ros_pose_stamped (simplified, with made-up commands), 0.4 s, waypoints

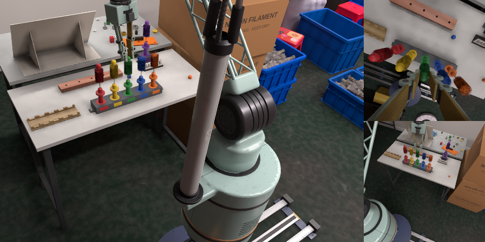R 771 -17 1024, -17 -5 -98, 26 -97 0, 28. Base. Camera -435 635 1858, 56 -49 -67, -57 -81 11
pose: {position: {x: 0.7706, y: -0.0173, z: 1.0239}, orientation: {x: 0.988, y: 0.130, z: -0.086, w: 0.012}}
gripper: {position: 0.0285}
base: {forward: 0.0000, left: 0.0000, turn_left: 0.000}

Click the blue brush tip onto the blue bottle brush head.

pose: {position: {x: 0.7718, y: -0.0183, z: 1.0365}, orientation: {x: 0.988, y: 0.130, z: -0.086, w: 0.012}}
gripper: {position: 0.0359}
base: {forward: 0.0001, left: -0.0001, turn_left: 0.000}
